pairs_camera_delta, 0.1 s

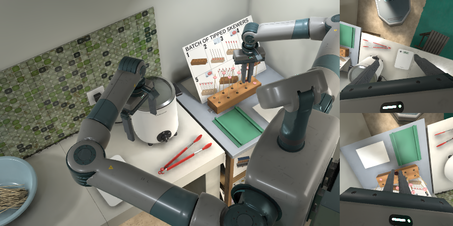R 346 -152 1895, 5 66 75, -99 14 -5, 15. L -97 39 1480, 8 68 73, -53 65 -55, 128. Base. Camera 1518, -8 -67 -74

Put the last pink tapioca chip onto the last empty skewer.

R: position x=-66 y=-22 z=-12 rotation rx=+0.1 ry=+6.0 rz=+6.7 grip=-4 | L: position x=+0 y=+0 z=+0 rotation rx=+0.1 ry=+0.0 rz=+0.0 | base forward=+0 left=+0 turn_left=+0.0
